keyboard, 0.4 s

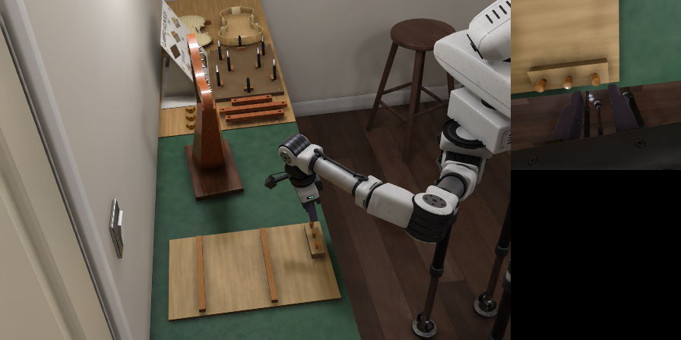R 80 1081 1179, 17 98 3, -22 0 98, 32. Camera 1166, -4 62 79, 100 7 0

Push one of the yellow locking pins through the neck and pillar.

> a1 f22 w1
